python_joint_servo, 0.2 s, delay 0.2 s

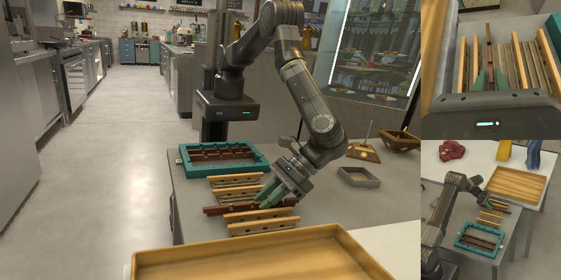R joints 0 77 45 132 -68 -67, 724 -109 12, 0 -69 -72, -100 1 0, 23. Torso joints 481. Base. Camera 1187 -381 396, -89 24 -39, 24 97 6
arm.servo_j([-0.002, 1.341, 0.781, 2.303, -1.185, -1.165])
arm.gripper.move(0.023)
torso.move(0.481)
base.move(0.000, 0.000, 0.000)

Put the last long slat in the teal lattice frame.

arm.servo_j([-0.003, 1.339, 0.787, 2.296, -1.181, -1.154])
arm.gripper.move(0.000)
